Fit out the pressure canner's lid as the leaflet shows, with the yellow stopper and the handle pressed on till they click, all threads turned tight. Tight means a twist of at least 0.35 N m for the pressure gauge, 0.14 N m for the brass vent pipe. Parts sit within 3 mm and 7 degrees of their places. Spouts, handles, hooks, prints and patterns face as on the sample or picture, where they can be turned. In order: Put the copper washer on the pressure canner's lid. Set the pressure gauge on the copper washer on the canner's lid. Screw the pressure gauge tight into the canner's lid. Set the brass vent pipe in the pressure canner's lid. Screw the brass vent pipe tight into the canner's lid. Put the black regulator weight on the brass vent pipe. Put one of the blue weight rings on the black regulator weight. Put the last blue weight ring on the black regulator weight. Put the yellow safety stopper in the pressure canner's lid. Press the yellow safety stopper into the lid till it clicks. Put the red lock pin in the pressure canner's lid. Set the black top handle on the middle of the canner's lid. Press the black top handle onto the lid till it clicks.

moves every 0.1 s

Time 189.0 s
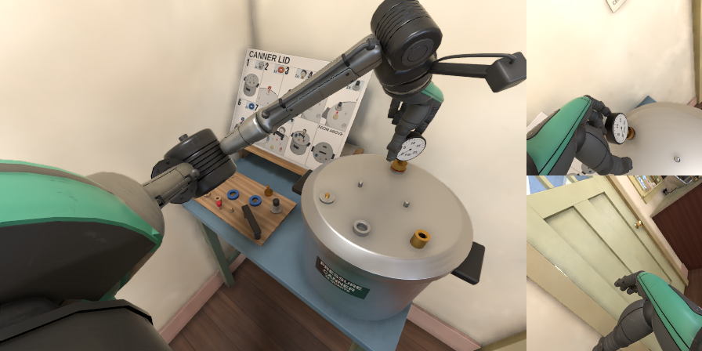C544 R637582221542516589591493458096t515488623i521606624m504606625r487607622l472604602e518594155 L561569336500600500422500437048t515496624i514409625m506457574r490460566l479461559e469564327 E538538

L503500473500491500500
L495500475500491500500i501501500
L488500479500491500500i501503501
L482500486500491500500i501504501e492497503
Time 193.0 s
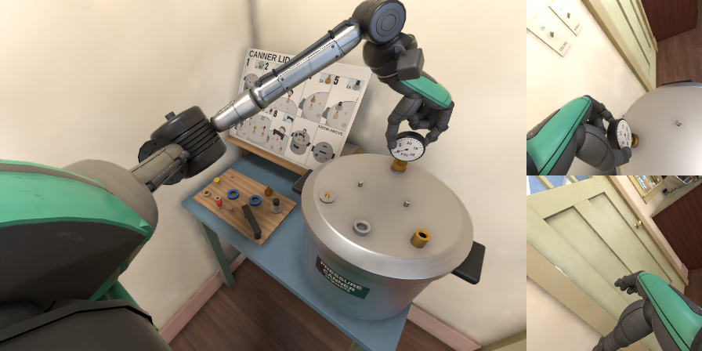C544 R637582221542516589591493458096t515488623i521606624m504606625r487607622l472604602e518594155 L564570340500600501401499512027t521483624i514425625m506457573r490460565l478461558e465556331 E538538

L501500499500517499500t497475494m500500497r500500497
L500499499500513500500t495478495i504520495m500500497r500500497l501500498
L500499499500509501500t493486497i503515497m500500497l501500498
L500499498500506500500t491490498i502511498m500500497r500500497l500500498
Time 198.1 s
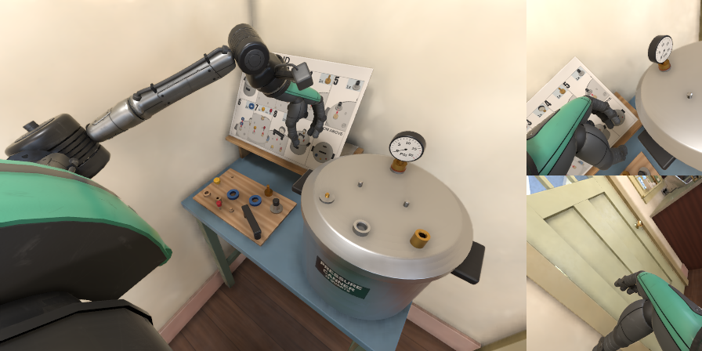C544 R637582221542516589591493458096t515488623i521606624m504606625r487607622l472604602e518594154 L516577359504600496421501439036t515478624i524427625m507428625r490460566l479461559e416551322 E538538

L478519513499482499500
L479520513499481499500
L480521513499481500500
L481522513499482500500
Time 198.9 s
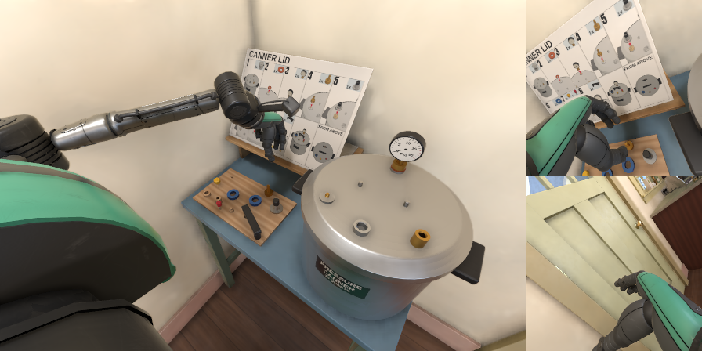C544 R637582221542516589591493458096t515488623i521606624m504606625r487607622l472604602e518594155 L500595371509600497463501407037t515479624i524427625m507427626r490460566l479461559e407547316 E538538

L487527514500481499500
L488528513500481499500e505509502
L490530513500482499500e507512503
L492531514500482499500e509516503
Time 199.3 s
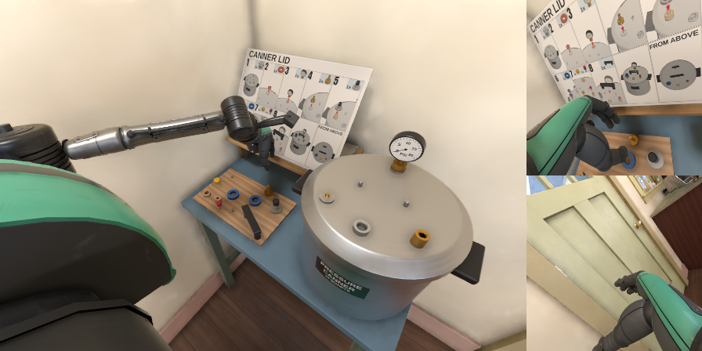C544 R637582221542516589591493458096t515488623i521606624m504606625r487607622l472604602e518594155 L495607377511599500489501401037t515479624i524427625m507427626r490460566l479461559e409550317 E538538

L493534513500481499500
L495534512500481499500
L497536511500481499500
L499537509500482499500
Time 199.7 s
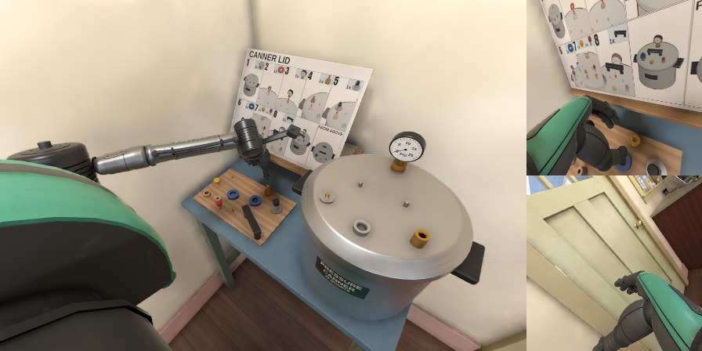C544 R637582221542516589591493458096t515488623i521606624m504606625r487607622l472604602e518594155 L493622382513599502516500401037t515479624i524427625m507427626r490460566l479461559e415560318 E538538

L500536507501484499500
L501533505501487500500
L501528504501490500500
L501523502
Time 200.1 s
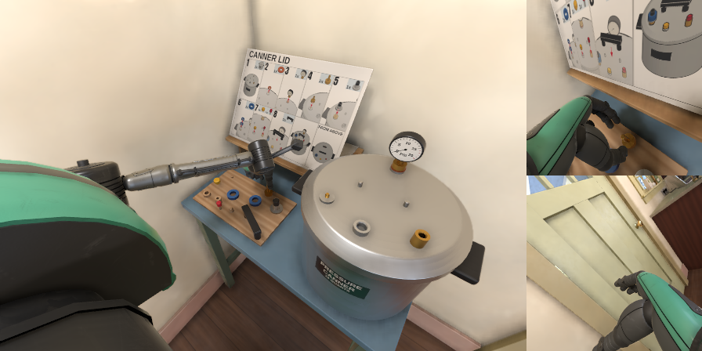C544 R637582221542516589591493458096t515488623i521606624m504606625r487607622l472604602e518594155 L493636384512599505535500406037t515479624i524427625m507427626r490460566l479461559e422570318 E538538

L501517501
L500509500500500500500
L500503500
L500500500
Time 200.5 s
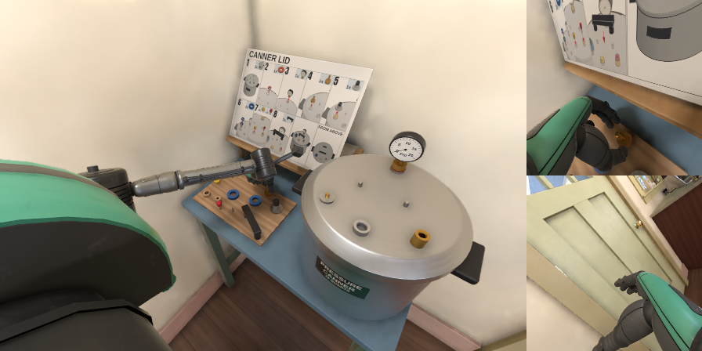C544 R637582221542516589591493458096t515488623i521606624m504606625r487607622l472604602e518594155 L493641385513599506537501407037t515479624i524427625m507427626r490460566l479461559e424572317 E538538

hold
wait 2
L500504499
L500509499
L500512499
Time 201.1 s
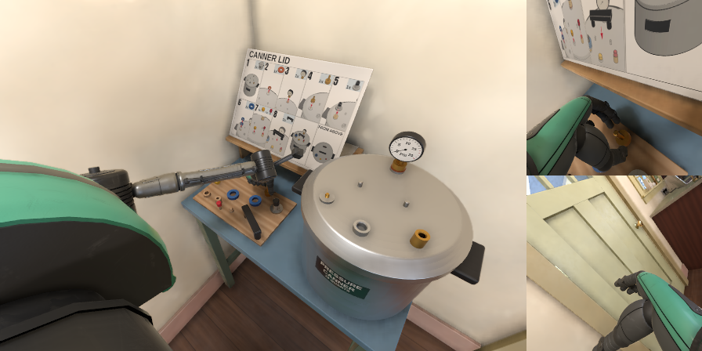C544 R637582221542516589591493458096t515488623i521606624m504606625r487607622l472604602e518594155 L493643384513599505536500407037t515479624i524427625m507427626r490460566l479461559e424573317 E538538

L500511499
L499509499
L500507500
hold
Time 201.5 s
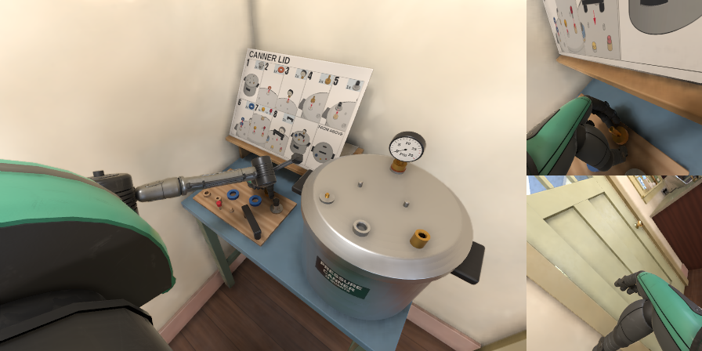C544 R637582221542516589591493458096t515488623i521606624m504606625r487607622l472604602e518594155 L493646384513599506536501407037t515479624i524427625m507427626r490460566l479461559e425574317 E538538

hold
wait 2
Lt500498500i500502500m500504499
Lt500496500i500504500m500506499
Lt500496500i500504500m500506500
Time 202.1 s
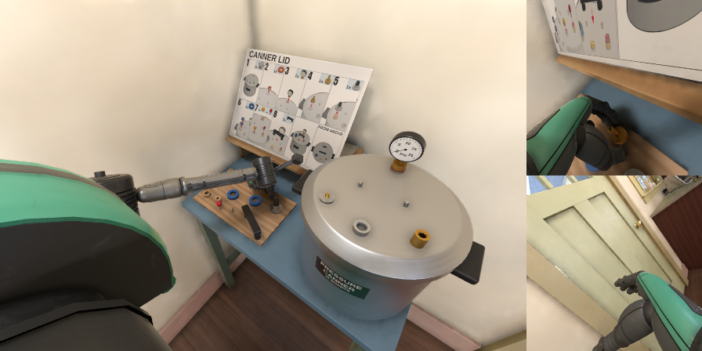C544 R637582221542516589591493458096t515488623i521606624m504606625r487607622l472604602e518594155 L493647384513599506536501407033t515478624i524429625m507430625r490460566l479461559e425574317 E538538

Lt500496500i500504500m500504500
Lt500497500i500504500m500504500
Lt500497500i500504500m500505500
Lt500497500i500504500m500505500
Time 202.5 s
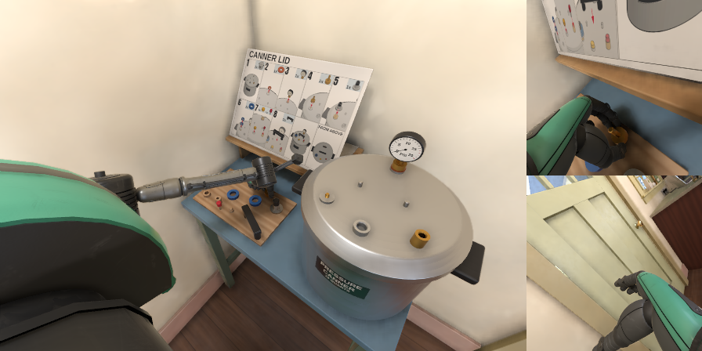C544 R637582221542516589591493458096t515488623i521606624m504606625r487607622l472604602e518594155 L493647384513599506536501407025t515474624i524433625m507435625r490460566l479461559e425574317 E538538

Lt500501500i500505500m499500500
Lt499500500i500501500m500501500
Lt500494499i500501500m500503499r500500499
Lt501488497i499503499m500506498r500500497l500500497
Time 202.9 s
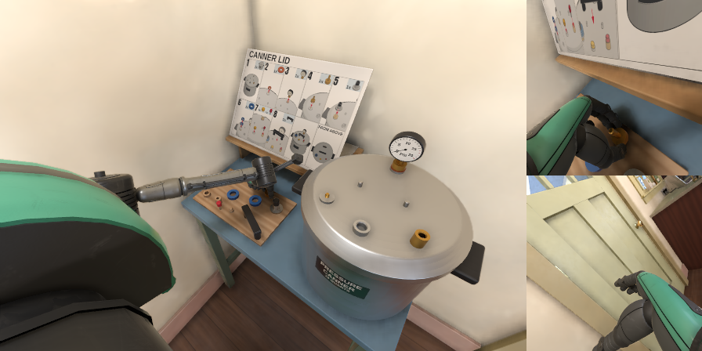C544 R637582221542516589591493458096t515488623i521606624m504606625r487607622l472604602e518594155 L493647384513599506536501407024t515475624i524435626m506437626r490460566l479461559e425574317 E538538

Lt501490498i499503499m500504498l501500497
L500499500t501490498i499504499m500505498r500500497
L499493499r500500497l501499497
L499483499e495490504
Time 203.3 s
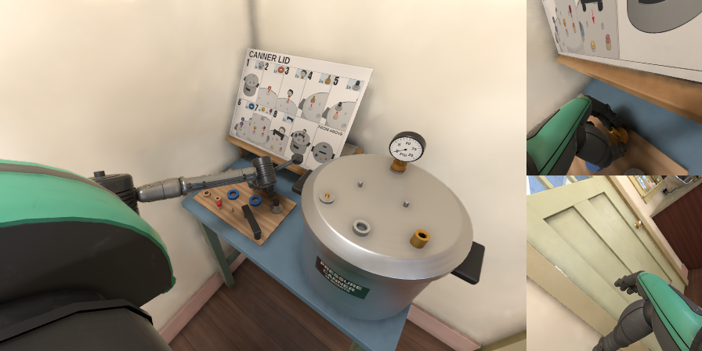C544 R637582221542516589591493458096t515488623i521606624m504606625r487607622l472604602e518594155 L493646384513599506536501407022t515473624i523435626m507437625r490460562l479461556e425574317 E538538

L499472499500503500500r500500497
L499463498500507500500r500499497l500500498
L500459496499512500500t501489497i499505498m499506498l500500498
L502459495499517500500t501488497i499506498r500499497l500500498
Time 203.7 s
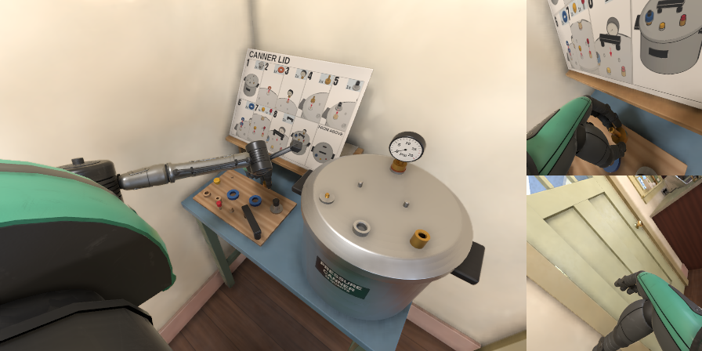C544 R637582221542516589591493458096t515488623i521606624m504606625r487607622l472604602e518594155 L493632383513599504528500404022t515473624i523435625m507437625r490459559l479460553e419566318 E538538

L503461493500519500500t501486496m499507497l500499498
L504463491500519500500r500499498
L505465490500519500500
L506467489500520500500r500499499l500499499
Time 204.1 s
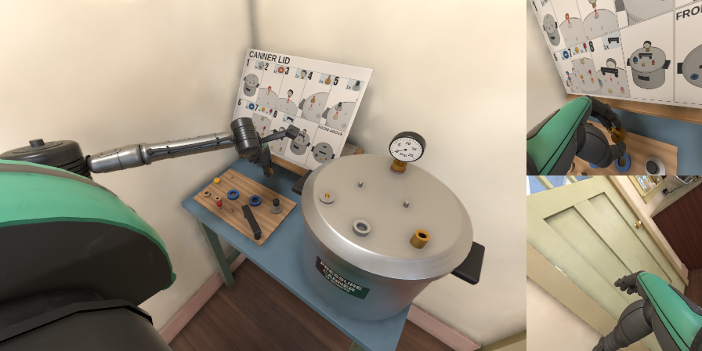C544 R637582221542516589591493458096t515488623i521606624m504606625r487607622l472604602e518594155 L494617380513599501501500400021t516472624i523435625m506437625r490458557l478459551e412556317 E538538

L506469488500520500500
L506470487500520500500
L507472486500519500500
L508472485499519500500
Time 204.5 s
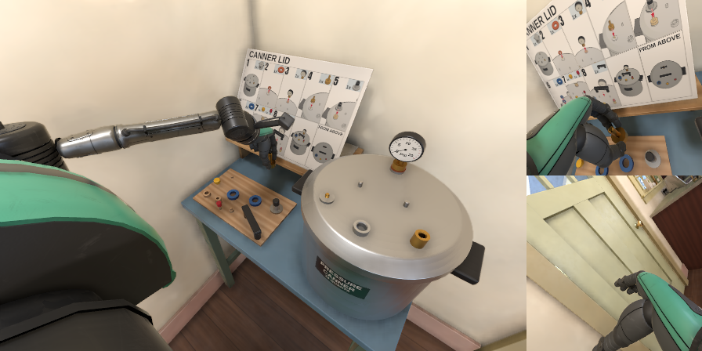C544 R637582221542516589591493458096t515488623i521606624m504606625r487607622l472604602e518594155 L497604374513599497472501404021t516472624i523435625m506437625r490458556l478458551e407547316 E538538

L508474484499519499500
L509475483500520499500
L509476483500520500500
L509476482500519500500
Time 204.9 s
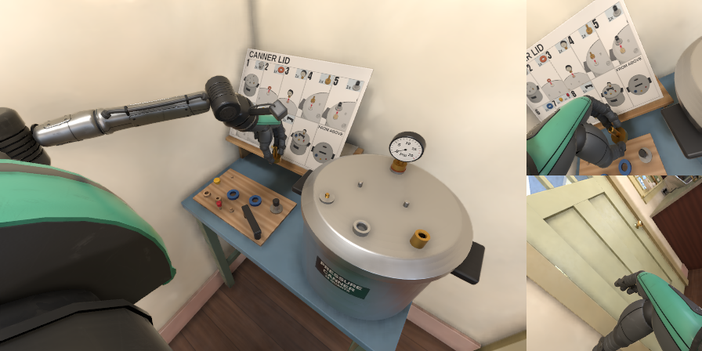C544 R637582221542516589591493458096t515488623i521606624m504606625r487607622l472604602e518594155 L501594367512599493447501416021t516472624i523435625m506437625r490458556l478458551e404542314 E538538

L510477481499519500500
L510478481499520500500
L511479480500520500500t500487497i499507498r500499499
L511480479500519500500
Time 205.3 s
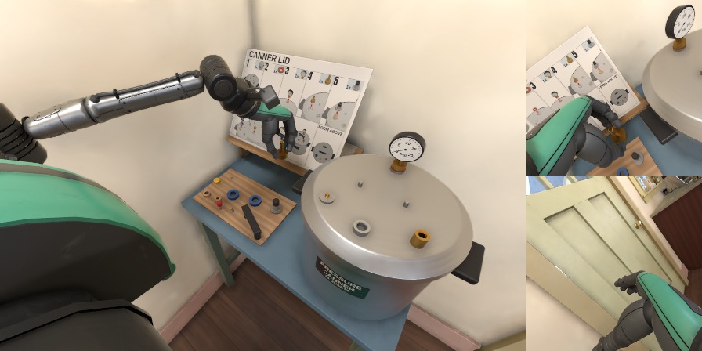C544 R637582221542516589591493458096t515488623i521606624m504606625r487607622l472604602e518594155 L505585359509599490425500434021t516472624i523435625m506437625r490458556l478458551e404540314 E538538

L512481478500519500500
L513481477499520500500
L513482476499520500500
L513483476500519500500
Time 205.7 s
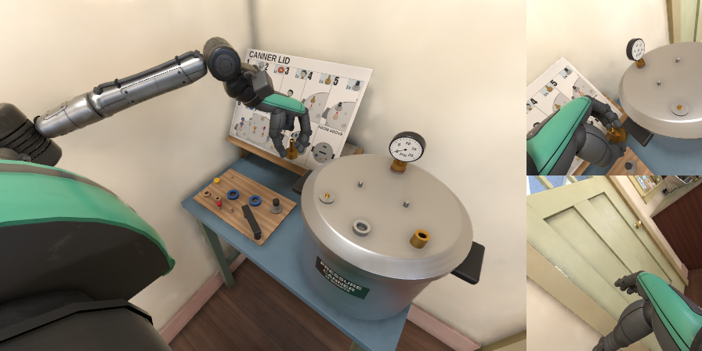C544 R637582221542516589591493458096t515488623i521606624m504606625r487607622l472604602e518594155 L510577349506599488410500457021t515473624i523435625m506437625r490457555l478458551e407543317 E538538

L514485475500519500500e512508509
L515486473500519500500
L516487471499519500500
L516490470499519500500
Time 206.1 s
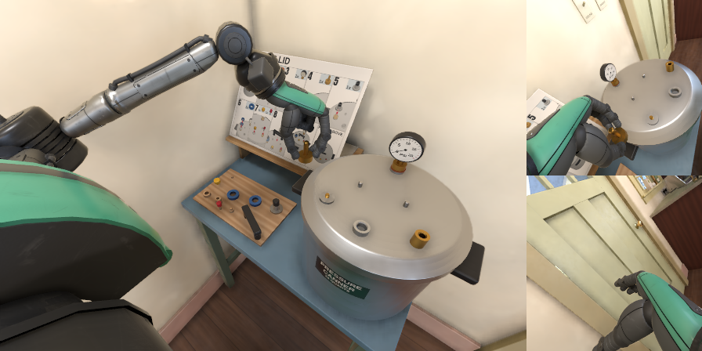C544 R637582221542516589591493458096t515488623i521606624m504606625r487607622l472604602e518594155 L516571338502599487401500483021t515473624i523435625m506437625r490457555l478458551e413547321 E538538

L517495469500519500500
L517501469500518500500
L514511474499515500500
L510517482499511500500
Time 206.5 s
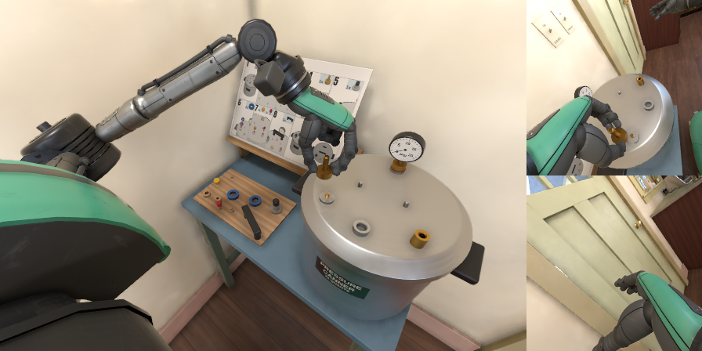C544 R637582221542516589591493458096t515488623i521606624m504606625r487607622l472604602e518594155 L522571326499599486400500509021t515473624i523435625m506437625r490457555l478458550e422553325 E538538

L505520491500506500500
L502517497
L500510500
hold
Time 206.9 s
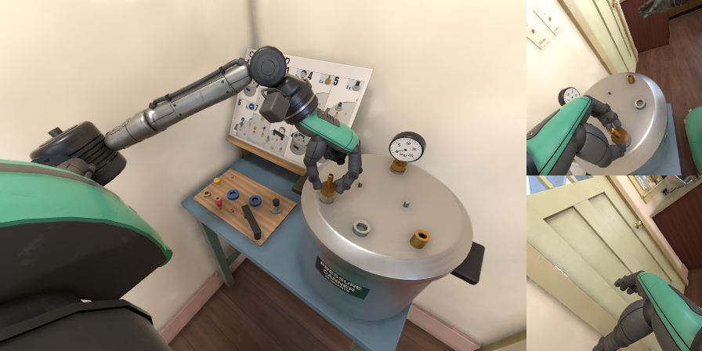C544 R637582221542516589591493458096t515488623i521606624m504606625r487607622l472604602e518594155 L524578323498599486401500514021t515473624i523435625m506437625r490457555l478458551e422555324 E538538

L500500500
hold
L500500500
L500502501499500501500
L500504501498500501500
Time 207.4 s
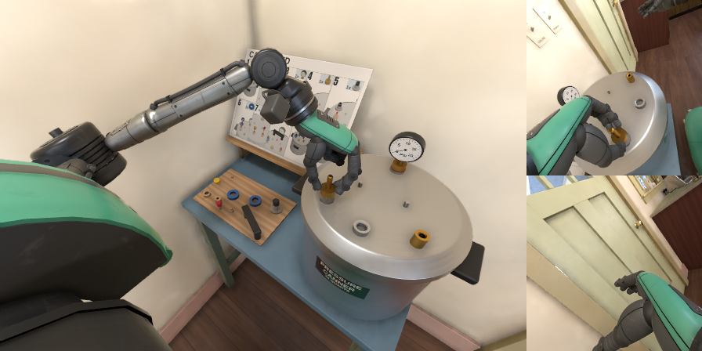C544 R637582221542516589591493458096t515488623i521606624m504606625r487607622l472604602e518594155 L524579324497599486401499514021t515473624i523435625m506437625r490457555l478458551e422556324 E538538

L501505501498500501500
L500505500
L500504500
L500503500
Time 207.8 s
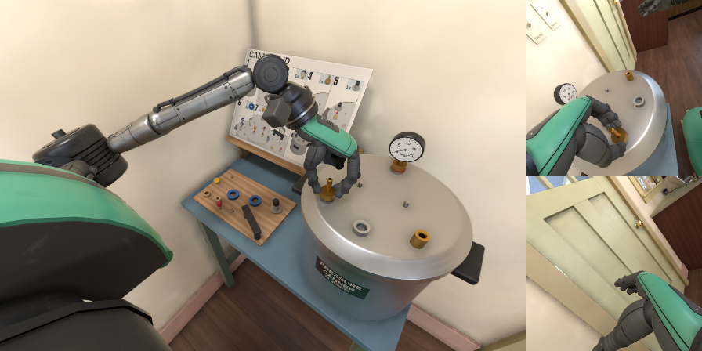C544 R637582221542516589591493458096t515488623i521606624m504606625r487607622l472604602e518594155 L524581324497599484401499514021t515473624i523435625m506437625r490457555l478458550e423556324 E538538

L500502500
hold
hold
L500500500500515500500
L501501500500531500500
